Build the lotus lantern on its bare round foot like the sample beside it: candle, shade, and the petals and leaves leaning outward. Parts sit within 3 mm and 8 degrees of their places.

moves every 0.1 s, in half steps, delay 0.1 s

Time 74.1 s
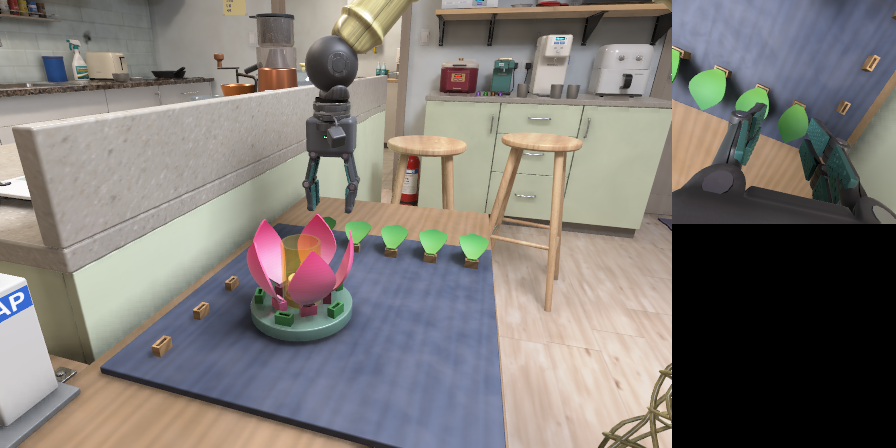C521 R498559433500600499403500526055e581417450

R494516515502504501500
hold
R501500498
hold
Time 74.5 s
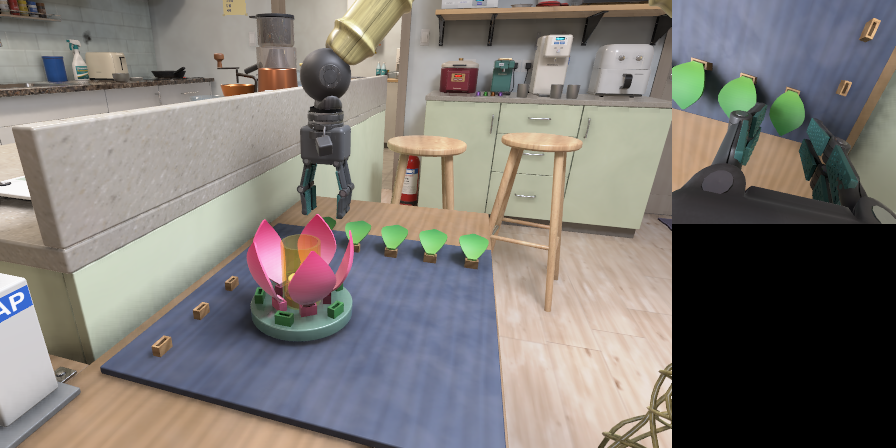C521 R496562436500600500405500530055e580419450

R500500500
hold
R500502500
R500516500
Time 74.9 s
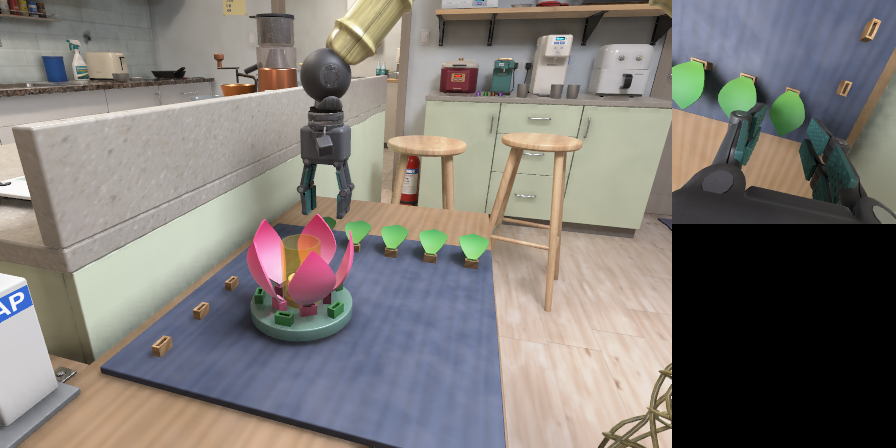C521 R496562436500600500404500530055e580419450

R502532501e486516504
R502534501e484518504
R500526500e486514501
R500512500e494506499
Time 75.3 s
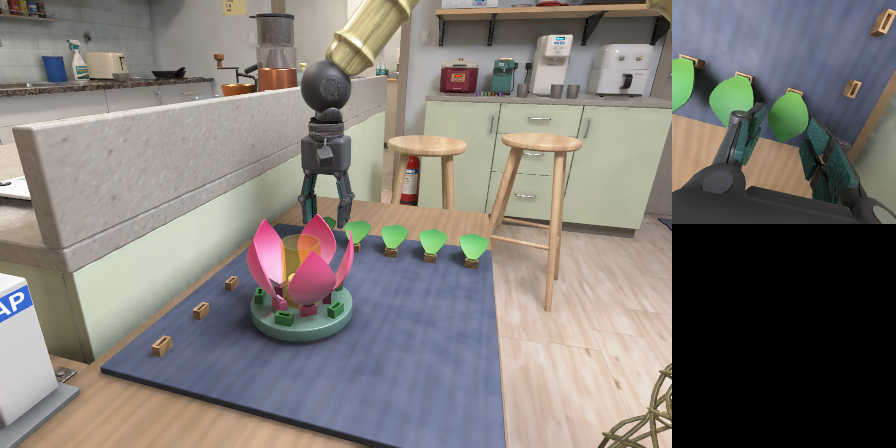C521 R496568436500600500404500530055e577422450

Re498502499
hold
R500500500500500500485
hold
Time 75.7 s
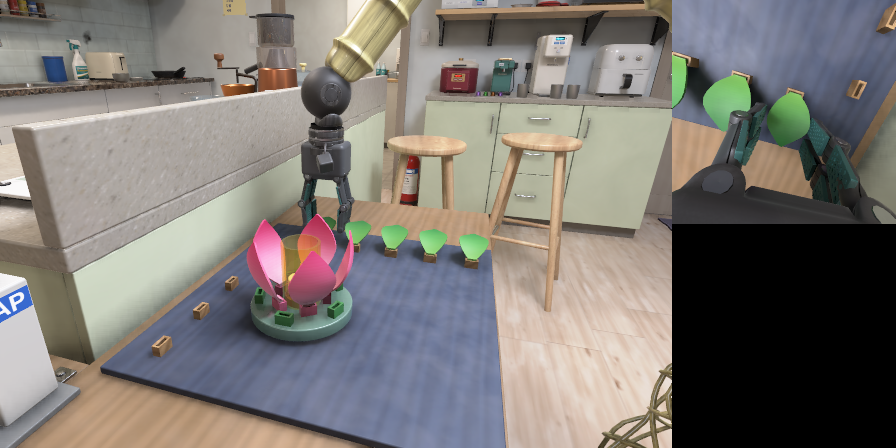C521 R497569436500600500404500530055e576423450

hold
hold
hold
hold
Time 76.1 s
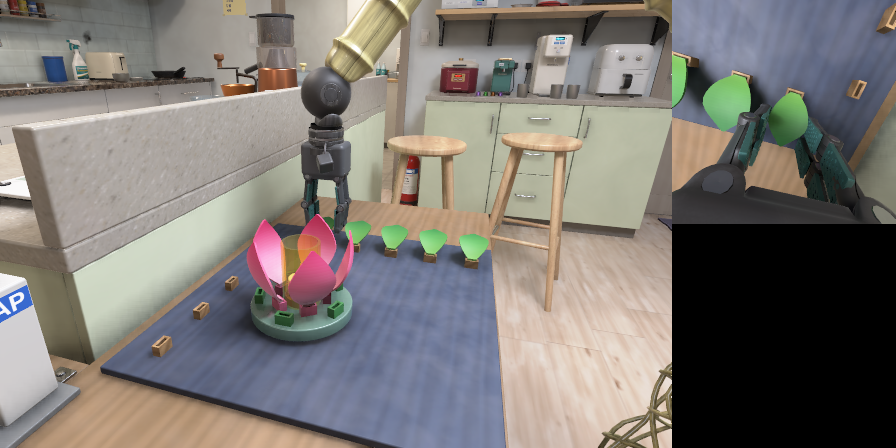C521 R496569436500600500404500529042e576423450

hold
hold
R501486498
R499474497
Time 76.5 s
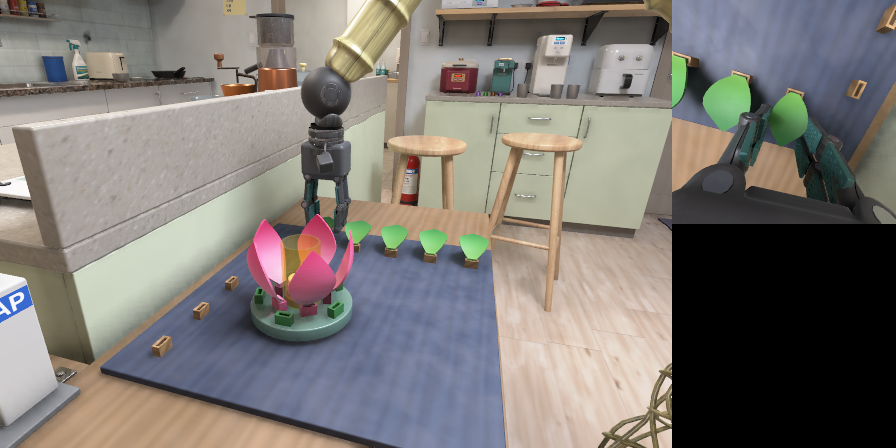C521 R496568436500600500404500529042e577422450

R493466484500498500500
R487466467500490500500
R475468442502476501500e496496482
R467470421503462499500e488504477
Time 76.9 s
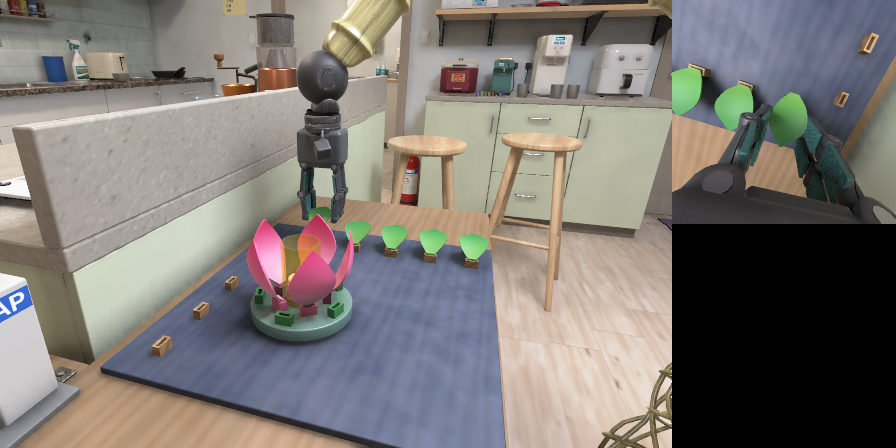C521 R494561429500600500402500521042e578420447

R460472404503448499500e478512469
R458474396503442499500e475516467
R460478401502448501500e474518469
R464486413502458501500e474518469
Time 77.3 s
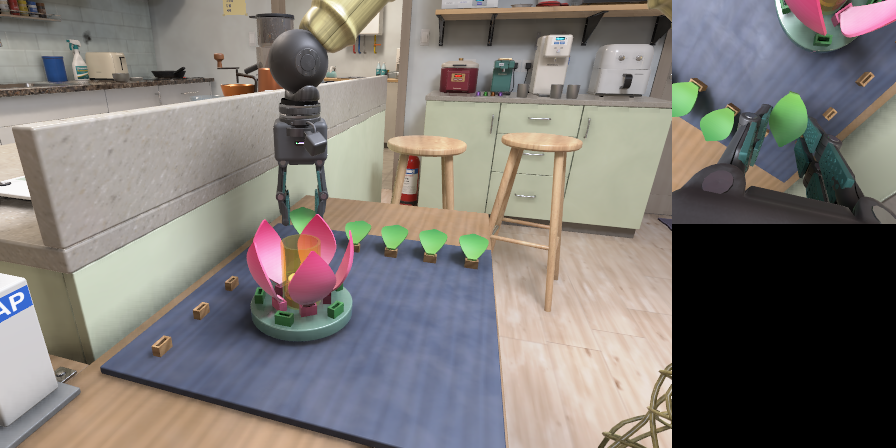C521 R485555407500600503402500481042e573423440

R475498435500474500500e476518473
R484510452500486500500e482516476
R495516468
R503516479
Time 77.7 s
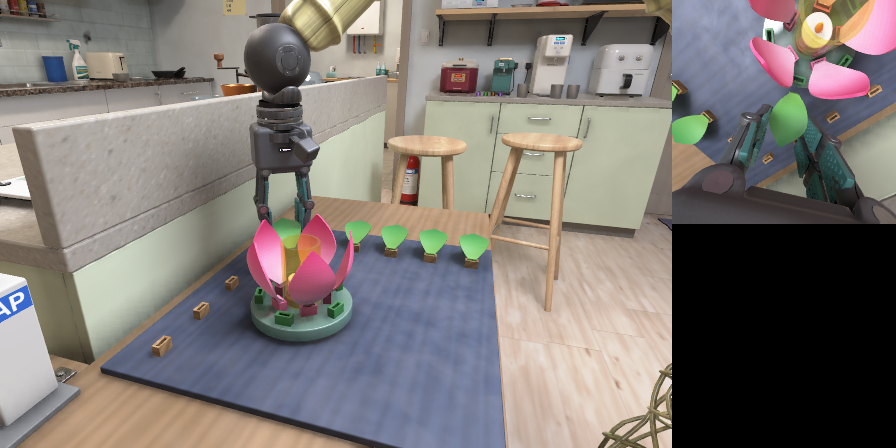C521 R481557396499600503405501468042e569426434

R504510489
R501506494
hold
hold
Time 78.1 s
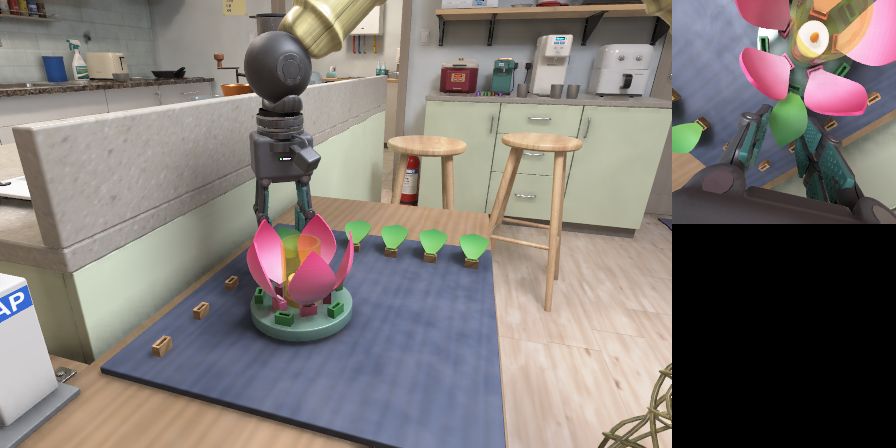C521 R482558394499600503405500469042e568427433

hold
R501502498496500500500
R503504495
R505506496497498498500
R503506495
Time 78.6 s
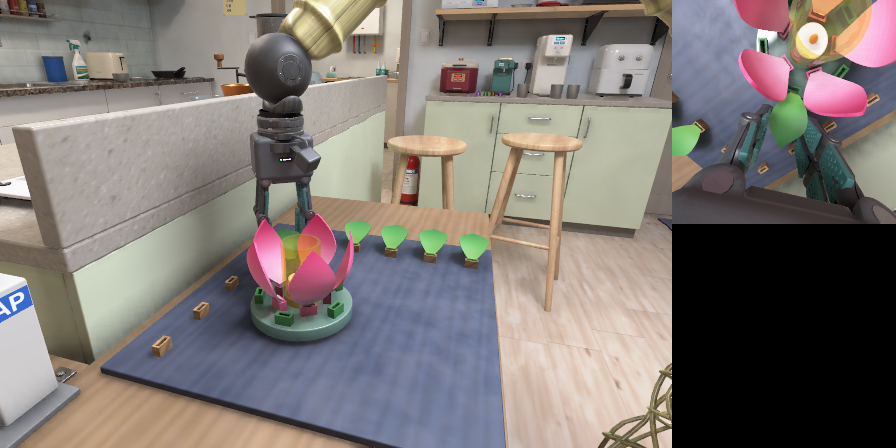C521 R482559394499600501405500468042e567427435

R501510498498500499500
R500512500
R500514500
R500516500
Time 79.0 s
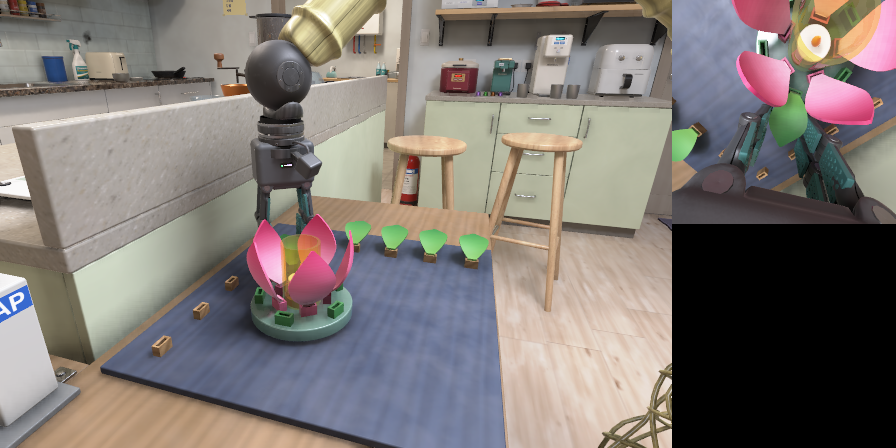C521 R482562393500600500405500468042e566429435

R500512500
hold
hold
hold
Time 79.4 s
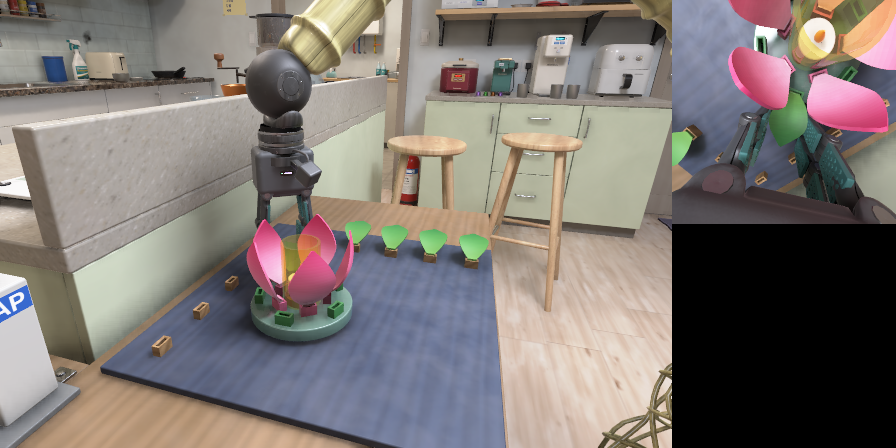C521 R482563393500600500405500468042e566430435

R501500498500500500516
hold
hold
hold
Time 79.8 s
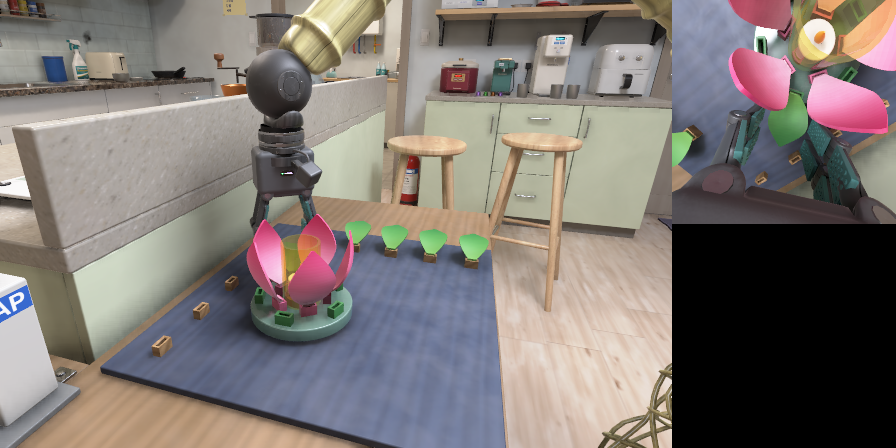C521 R482564393500600500405500468058e566430434

R500488500
R501470503
R513458517500506500500
R536460541500518500500e540458527
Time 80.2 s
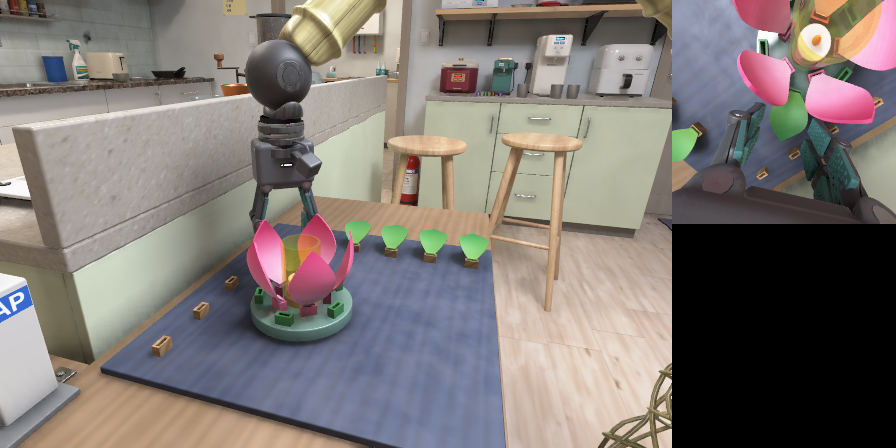C521 R483558395500600500405500470058e569426435

R556474567500530500497e549452535
R571492586500544500500e553452532
R577506592500552500500e551456527
R578514590500554500500e546462520
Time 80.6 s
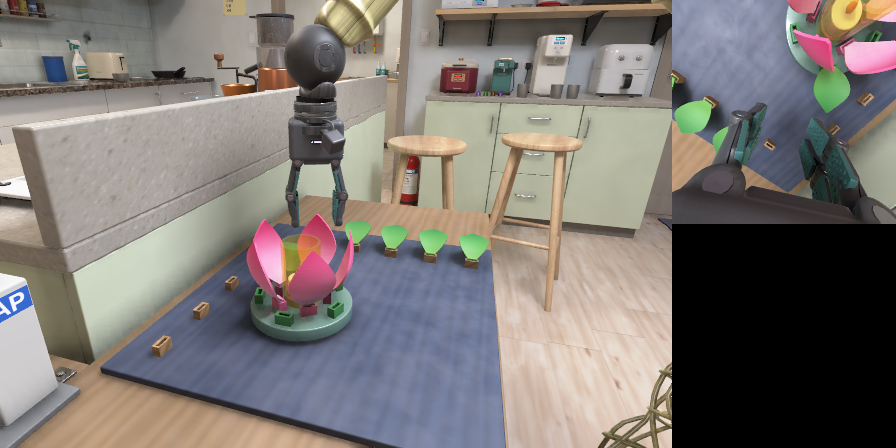C521 R497556412499600500400499500055e580416443

R571516582501546498500e538470515
R559518570501536498500e528480516
R544518555501524498500e518490513
R531518538501512498500e508496509
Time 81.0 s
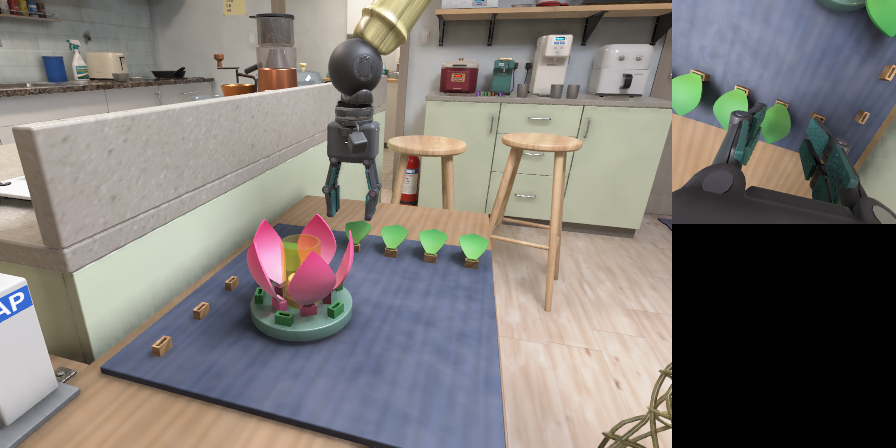C521 R510560428500600499404500528055e587411447

R518514522e501500505
R508508509e499502502
R502504501e498502499
Re499500497
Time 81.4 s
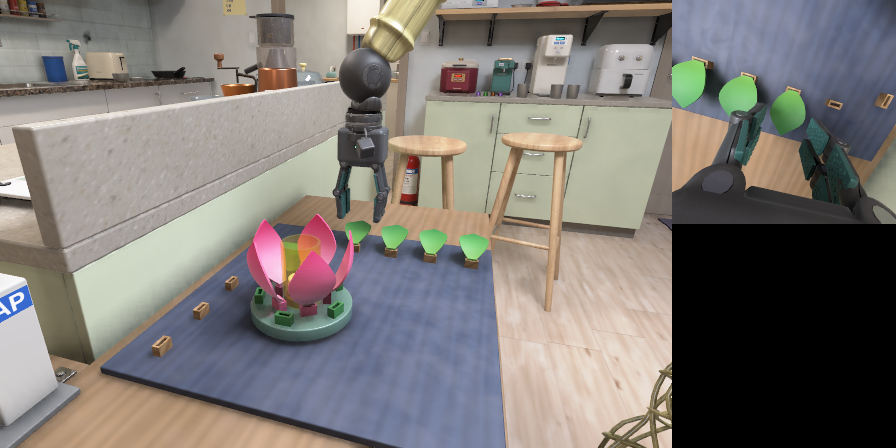C521 R513562431500600500404500529055e587411448

R499500497500502500500
hold
R500498500
R500508500
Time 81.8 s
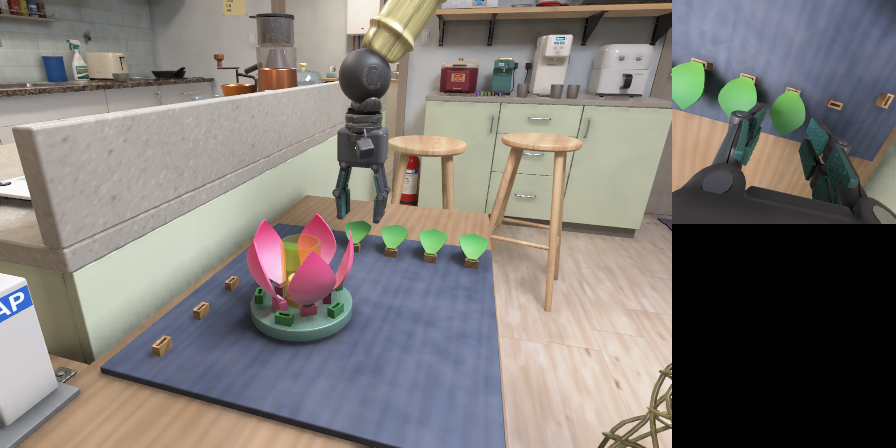C521 R513562431500600500405500530055e587411447

R500524500
R498534499
R498530499e480516498
R503520499e487512502
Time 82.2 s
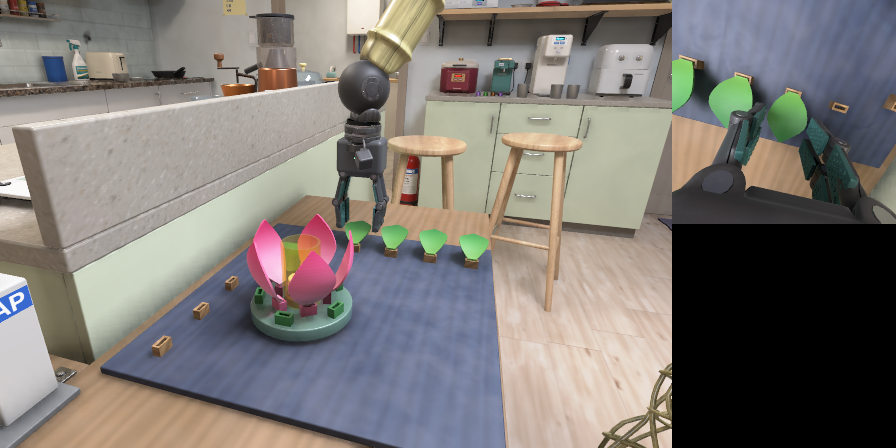C521 R512568431500600500405500530055e583414447

Re495506501
R500500500
R498498499502500501486
hold
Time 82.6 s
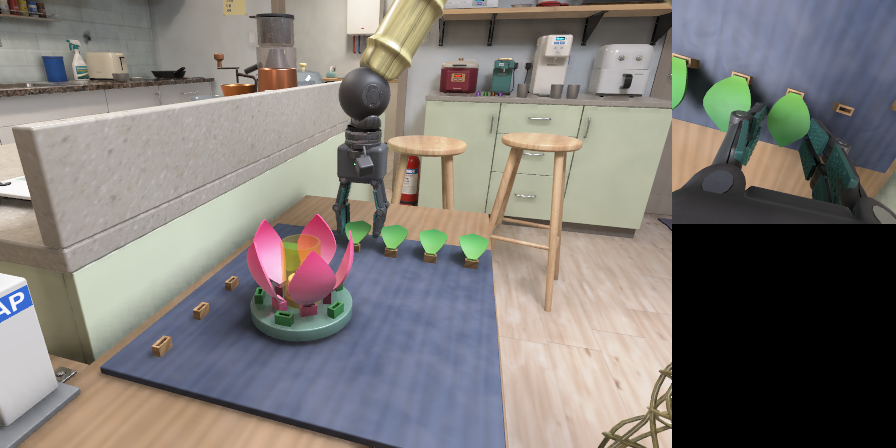C521 R513569431500600500405500530049e582415446

hold
hold
hold
hold
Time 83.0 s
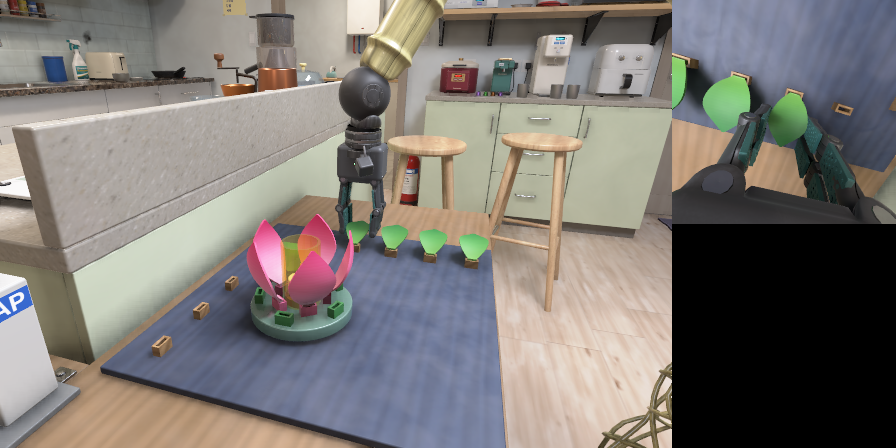C521 R513569431500600500405500530043e582414446

R500488500
R498474499
R487462490500498500500
R471456481500494500500e510492503
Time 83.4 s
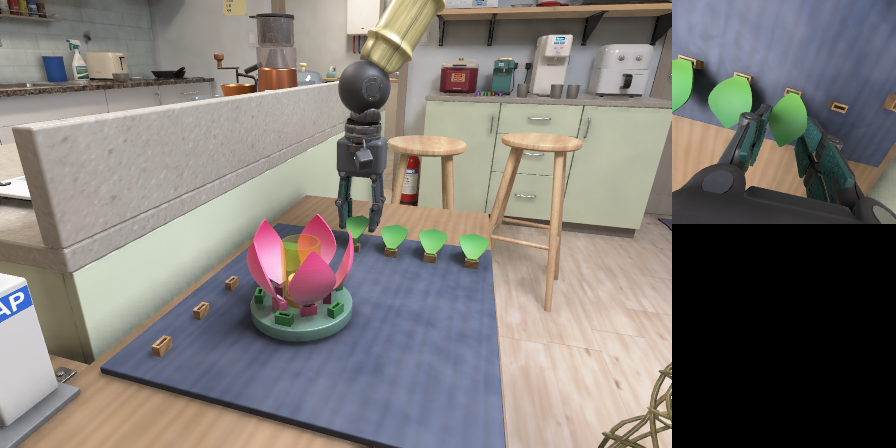C521 R511564430500600500404500530042e585412446

R448452466500482500500e500502504
R429446455500466500500e489512503
R416442445501452498500e477522503
R408440439500442500500e470530504
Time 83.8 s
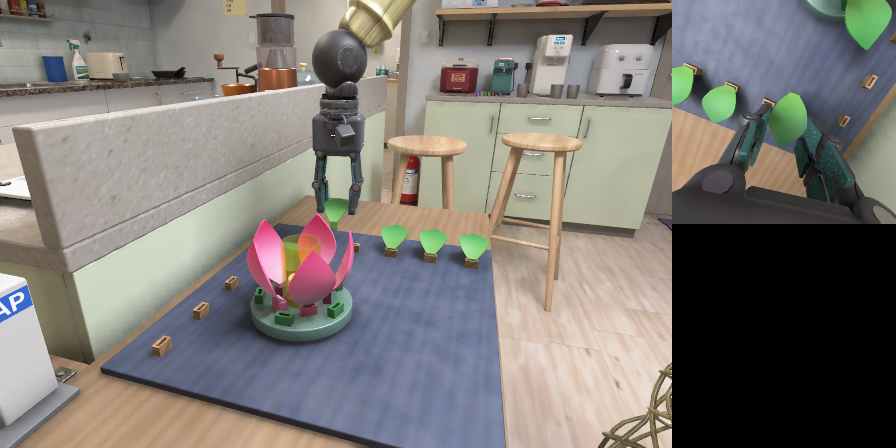C521 R497552421500600501400500506042e583414446

R410442432500432500500e467534502
R415442426500426500500e464536498
R423440417501424503500e464534491
R431438410501420503500e463534484
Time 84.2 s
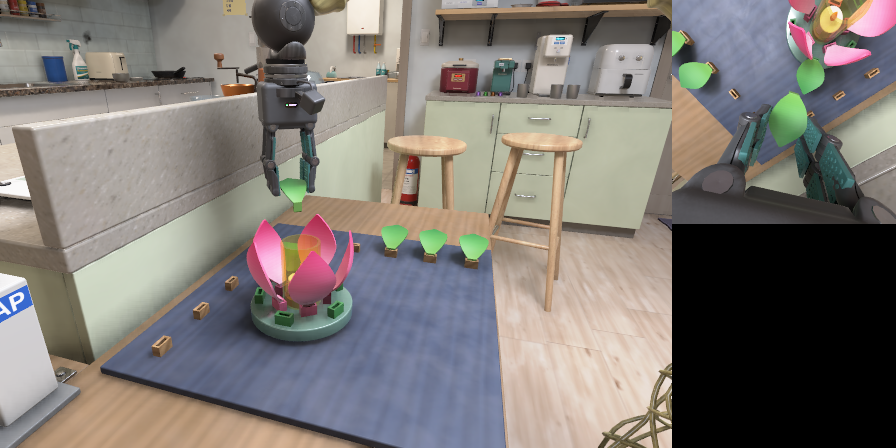C521 R479539405500600501411500454042e575422445

R439440405501420503500e464532475
R446446400499420502500e461534467
R450472393500424500500e456542456
R455508396502428501500e447554451
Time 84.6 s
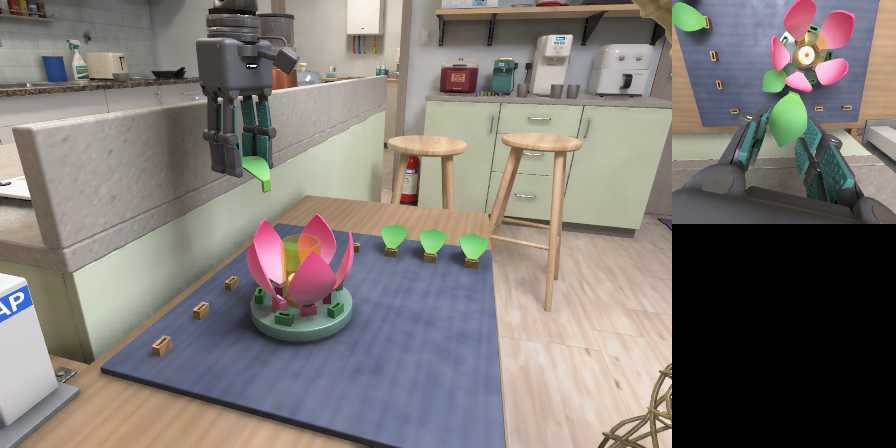C521 R467528383499600501453500412042e566430438

R466560418499434502500
R478598446499444502500
R490606473499456502500
R496594486499470502500e471552502
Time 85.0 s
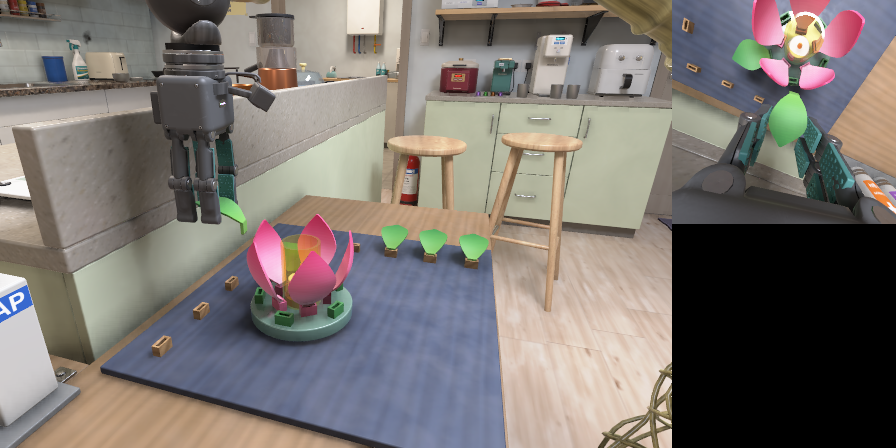C521 R461545370498600501494501400042e556444432

R501570494499484502500e482538508
R505550499
R512532500
R521524500
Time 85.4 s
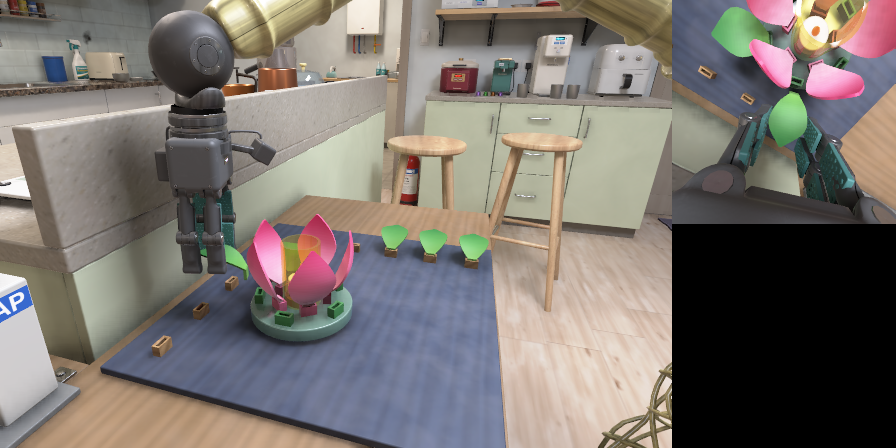C521 R462557369498600500501500400042e553449432

R515512502
R506504501
R501500498
hold
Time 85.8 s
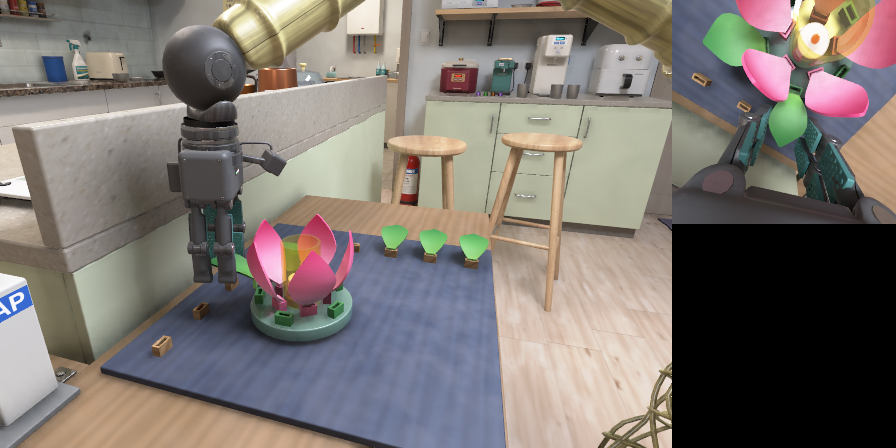C521 R464558369498600500501500400042e554449433

hold
hold
R504502500
R507504499
R505504499499502502500
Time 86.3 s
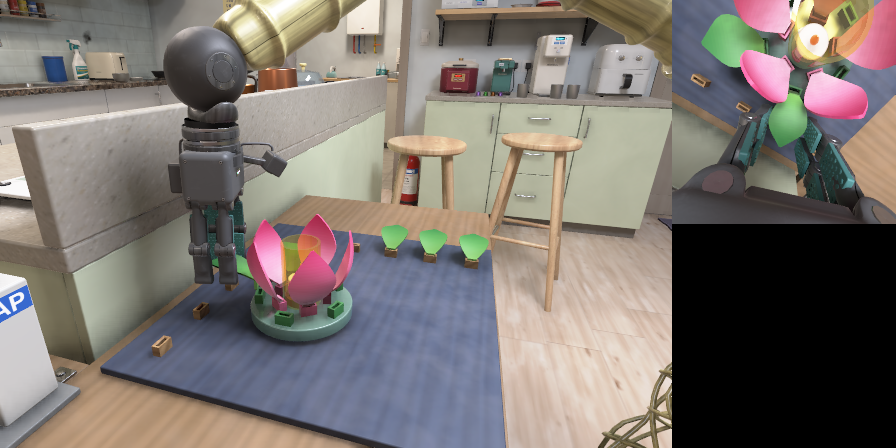C521 R465559369498600500501500400042e554448433

R503506499
R503510499
R503512499
R501514498
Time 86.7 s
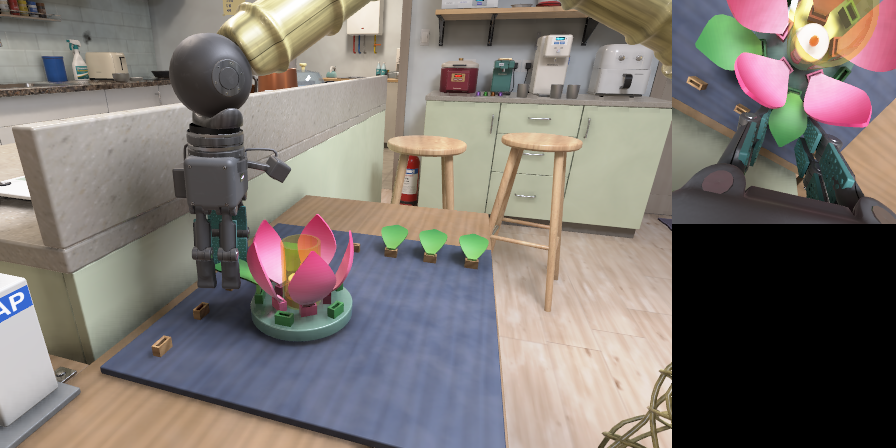C521 R465561369497600500500500400042e554449433

R500516500
R500512500
hold
hold
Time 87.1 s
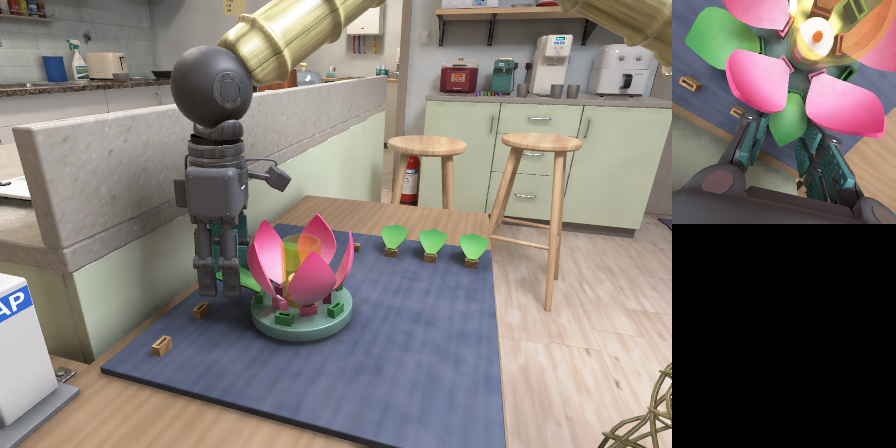C521 R465563369497600500500500400042e553450433

hold
hold
R500502500
hold
hold
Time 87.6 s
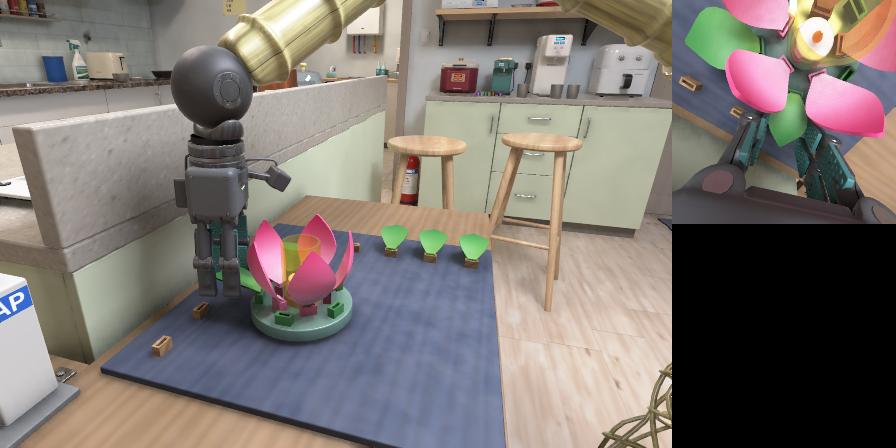C521 R465563369497600500500500400042e553450433

R503502499500500500516
hold
hold
hold
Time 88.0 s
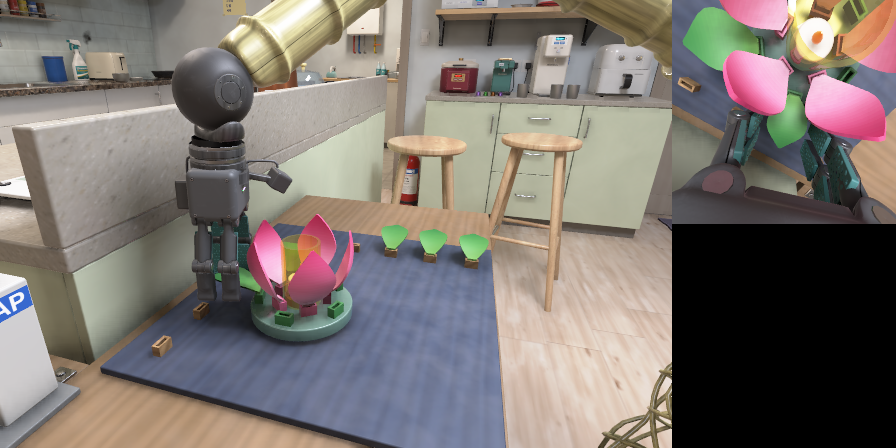C521 R465564369497600500500500400058e553450433

R500494500
R500476500e505494507
R500452500500502500500
R502422501500512500500
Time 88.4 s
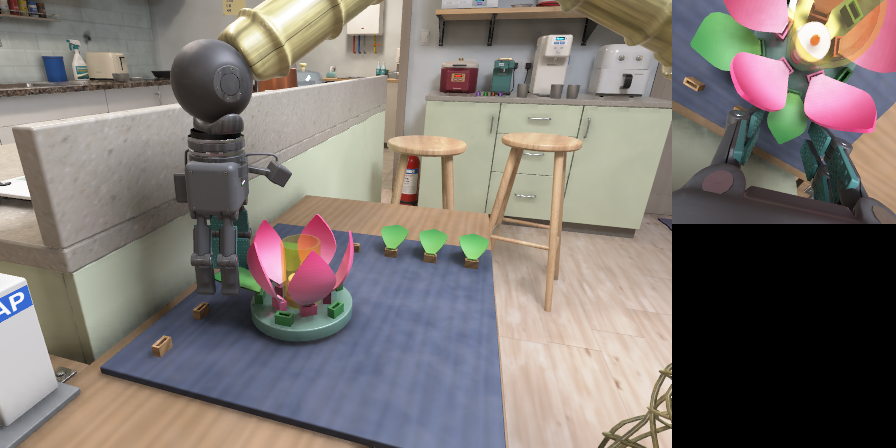C521 R465559369497600500500500400058e554448434

R509400505500524500497e531444502
R522390517501540498500e543430509
R539400536501556498500e556420516
R564448557500566500500
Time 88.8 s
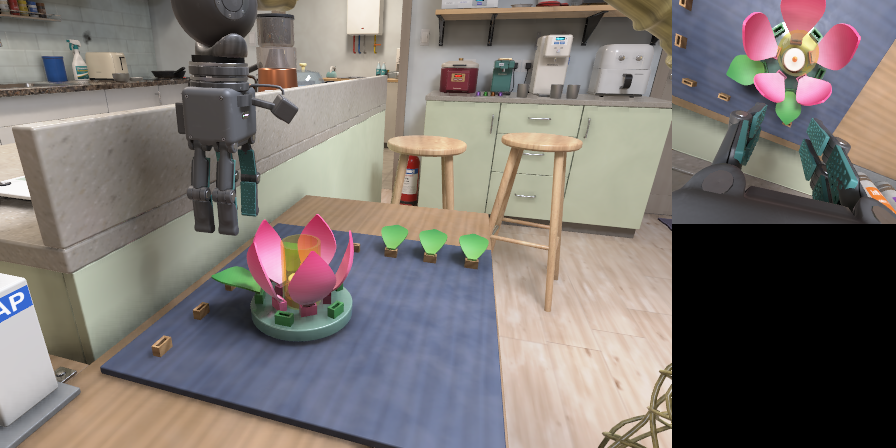C521 R470537373497600501471500404055e564433435

R586502575499572497500
R593530583499578497500
R595534584499582497500e561440523
R597534580499582497500e559446518
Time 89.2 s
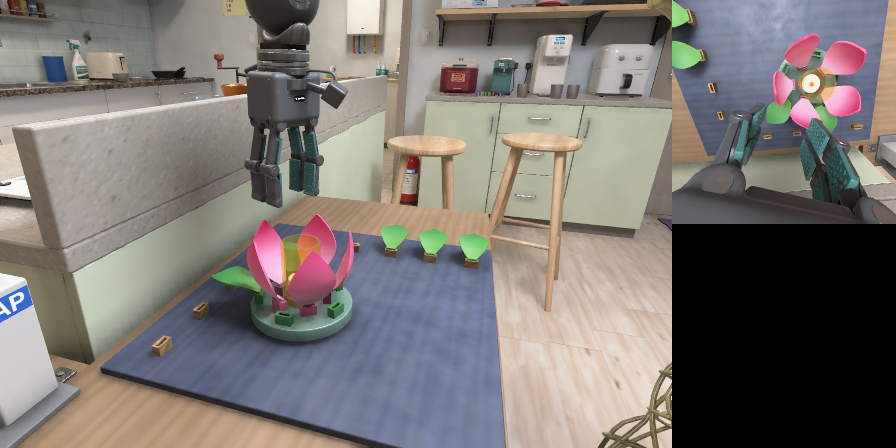C521 R489540390498600501423499436055e578418441

R596534582499582497500e558448508
R595536584499580497500e556450502
R594532581498574499500e554456498
R594532581500568500500e549460498
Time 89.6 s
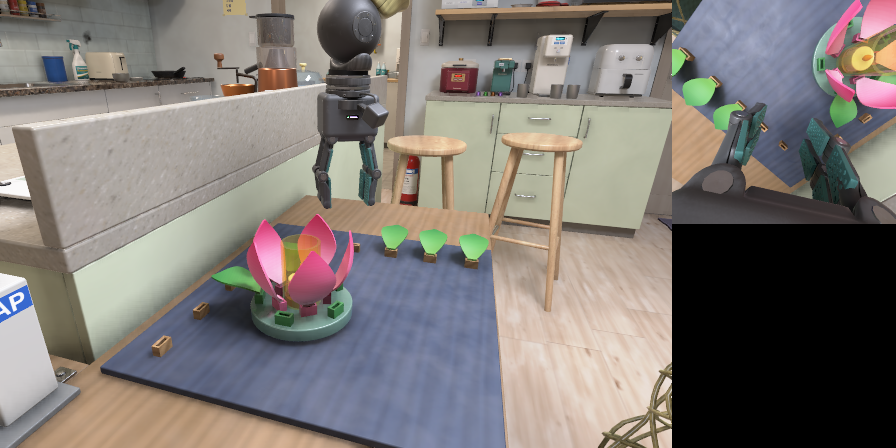C521 R510548409499600500400499491055e590407443

R591534579501560498500
R579540568501548498500
R558546552501532498500
R535546531501518498500
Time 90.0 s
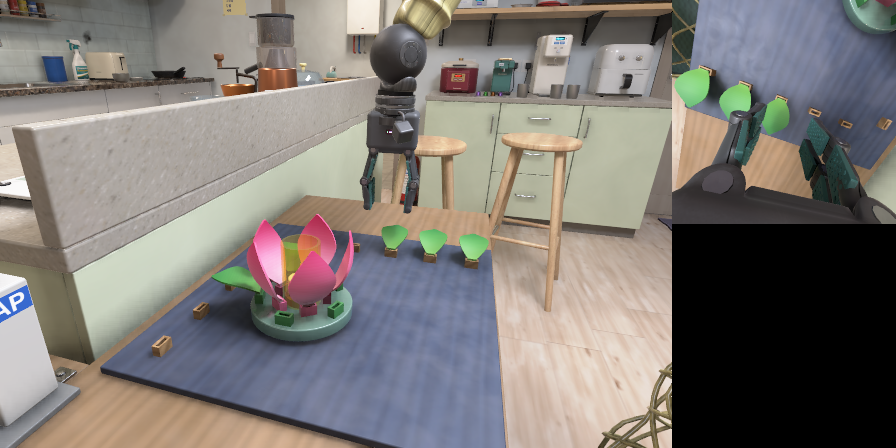C521 R527557424499600500404499527055e596402442

R515540513
R505522503
R503508499
hold
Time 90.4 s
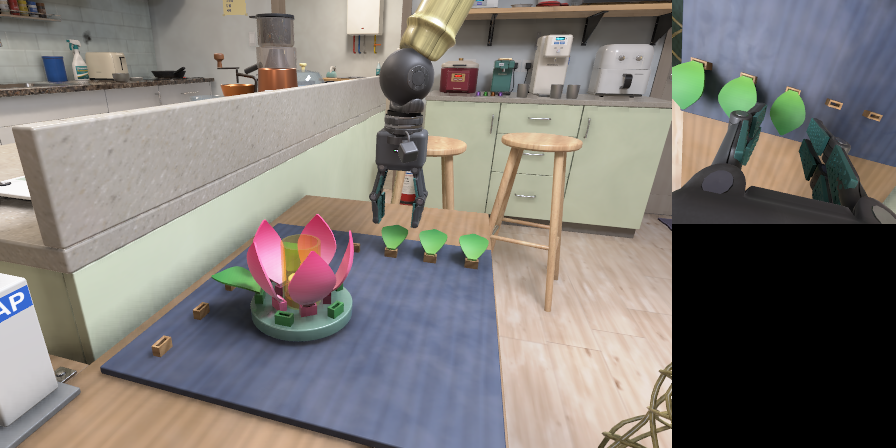C521 R529562426500600500405500530055e593404441

R498500499
hold
hold
R501516498e490510506
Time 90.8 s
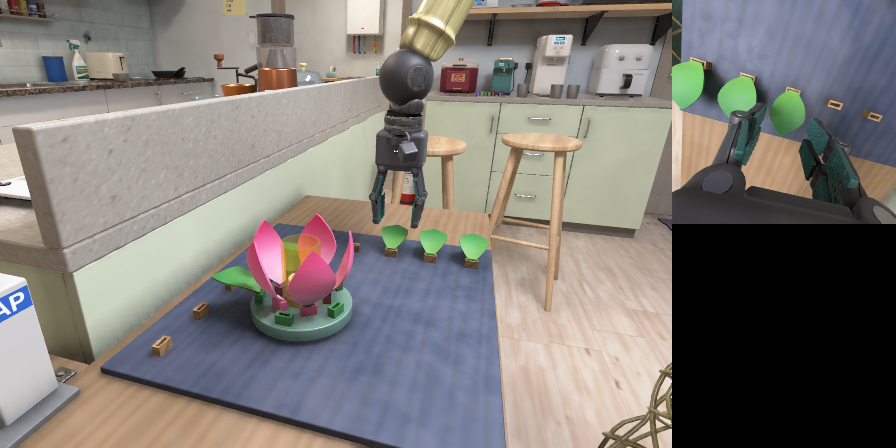C521 R529562426500600500405500530055e593404441

R499532497
R498536499
R500526500
R502512501
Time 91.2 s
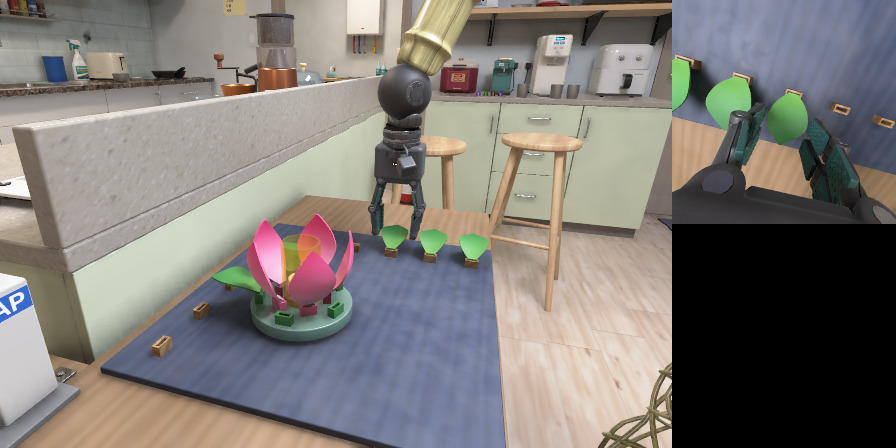C521 R529569425500600500405500530055e588408441

hold
hold
R501498498500500500485
hold
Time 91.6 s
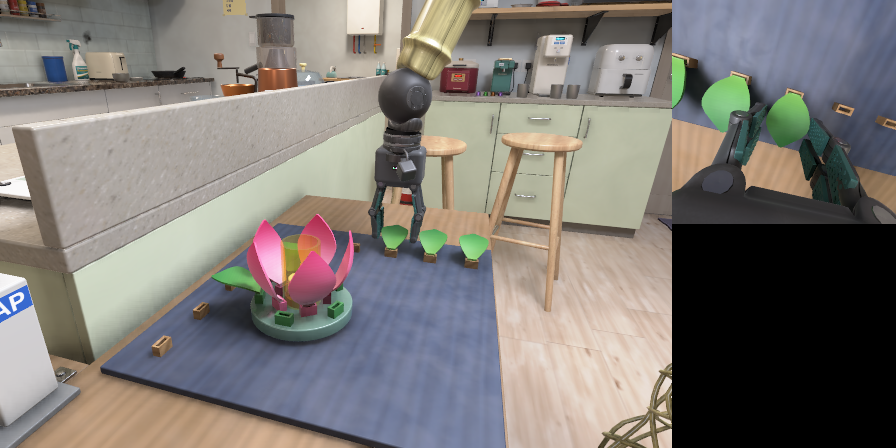C521 R529569425500600500405500530053e588408441

hold
hold
hold
hold
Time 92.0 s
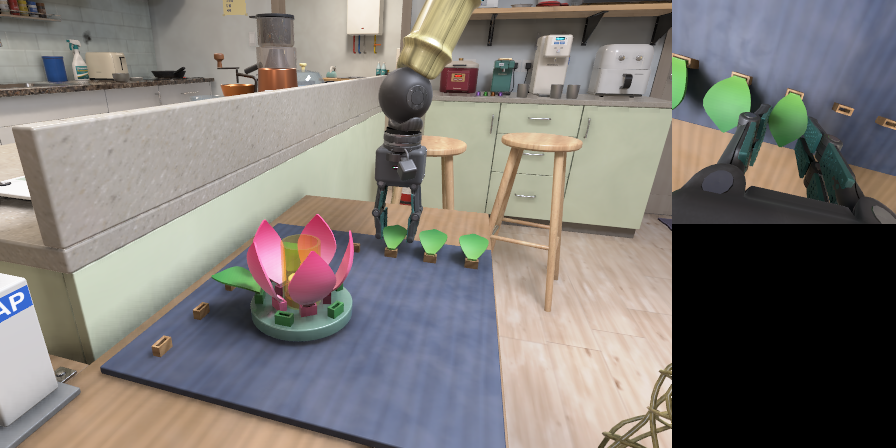C521 R529569425500600500405500530042e588408441

R498488499
R498474496
R496466484500504500500
R488466468500510500500
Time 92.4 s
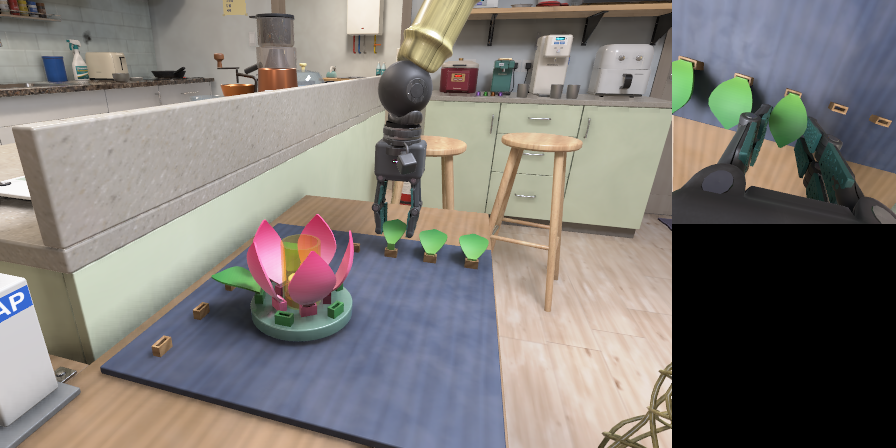C521 R528565424500600500405500531042e591406440

R475468442500524500500e502486448
R465470420503538499500e493490420
R460472404503552499500e489494395
R458474396503560499500e488496383
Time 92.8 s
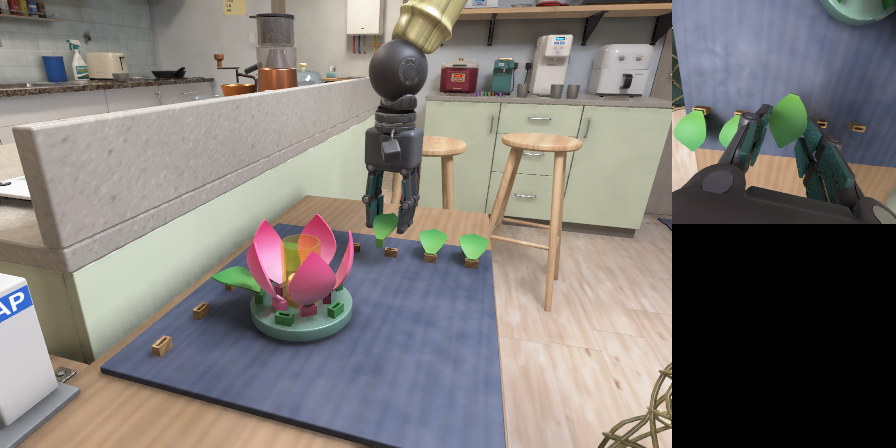C521 R522558408501600501417500556041e590403423

R462480400501554498500
R466486414500542500500
R472498436500526500500
R479508456500512500500
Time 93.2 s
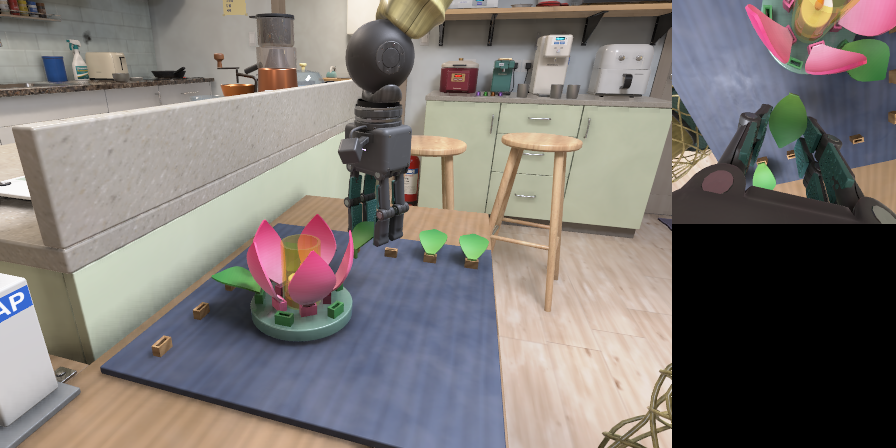C521 R514555389502600502439499579041e588404402

R481518473
R486520485497502501500
R491512492
R497502498500500500500
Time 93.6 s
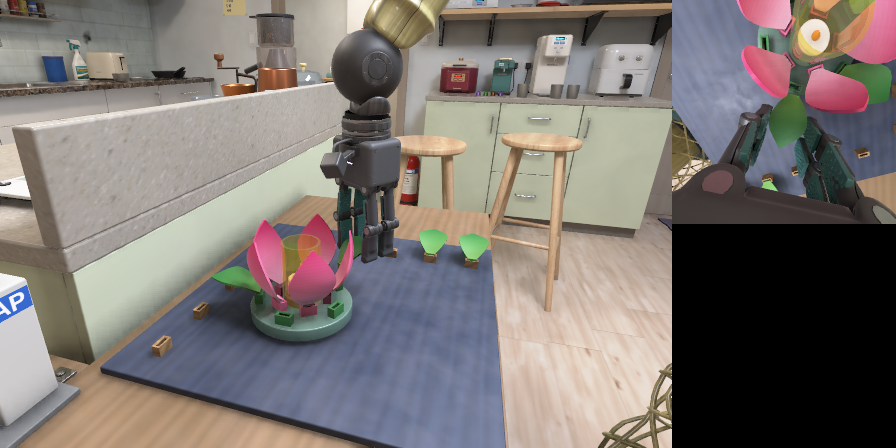C521 R511559385502600501441500581041e585408399

R500500500
hold
hold
hold
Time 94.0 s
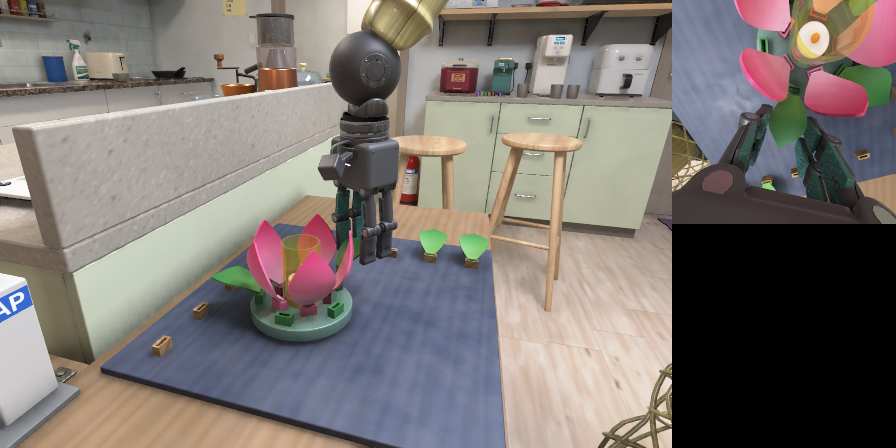C521 R511559385502600502441500581041e584408399

R497502498498498503500
R495504497494498506500
R495506497495500504500
R497508498496500502500
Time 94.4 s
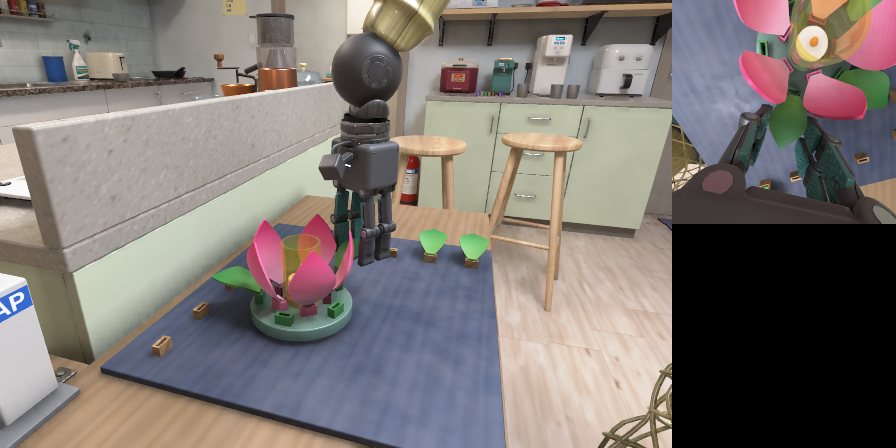C521 R510560384500600499440500580041e584408401

R499510497e493506512
R501512498e493506508
R500514500e492508502
R500516500
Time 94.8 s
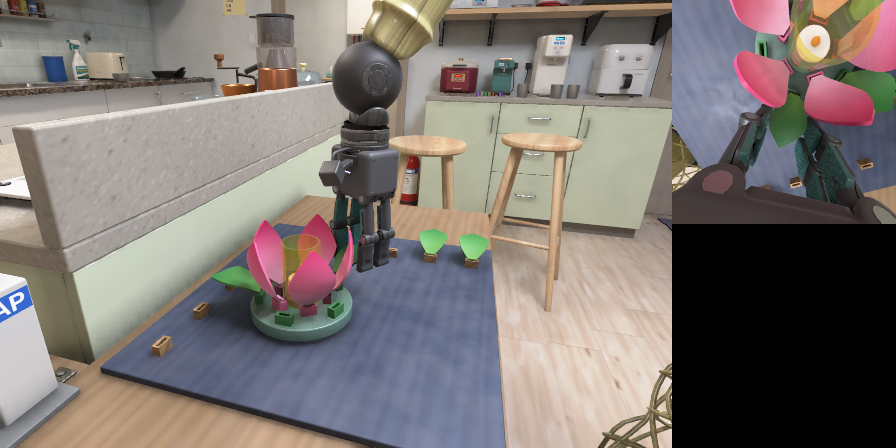C521 R510562384499600498440501580042e582410402

R500510500
R500504500
hold
hold
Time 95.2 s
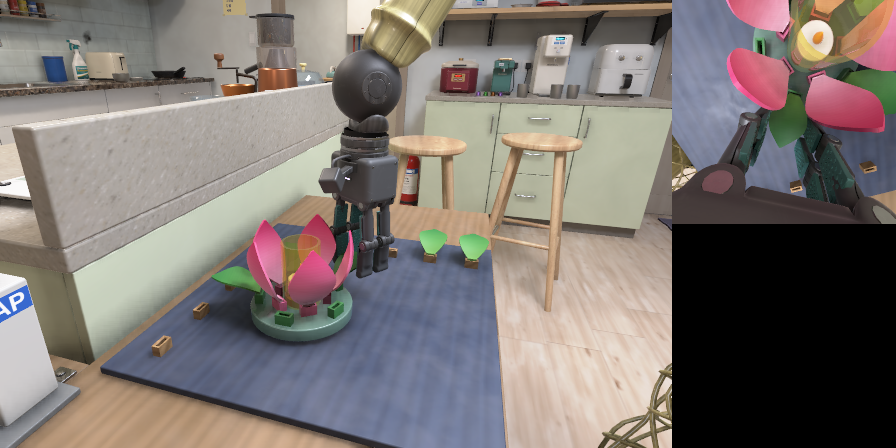C521 R510564384499600498440501580042e581410402

R500500500500500500516
hold
hold
hold
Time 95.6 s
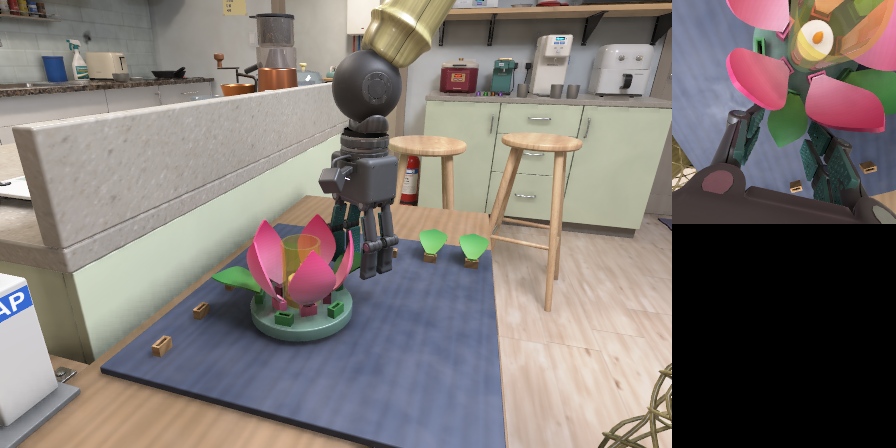C521 R510564384499600498440501580058e581410402

R500488500
R502468501
R519458515500494500500
R543462541500482500500
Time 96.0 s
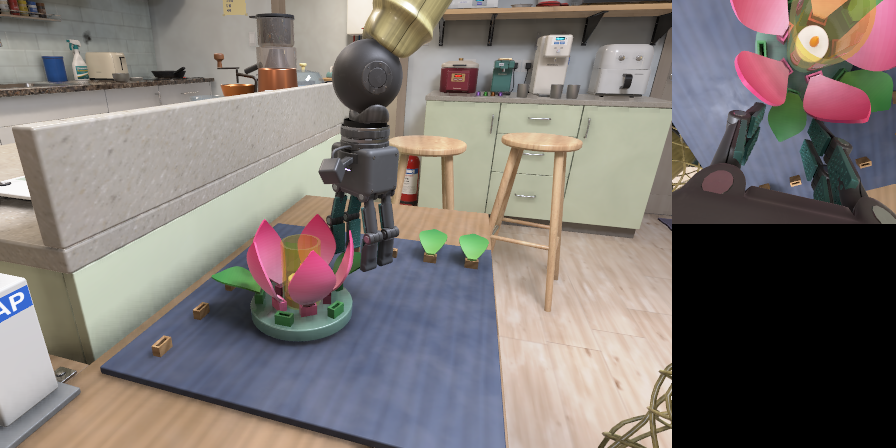C521 R511558385499600498439501579058e585407404

R565476567500470500497e543462570
R578494581503456499500e540468587
R586506588503448499500
R585514585501448498500
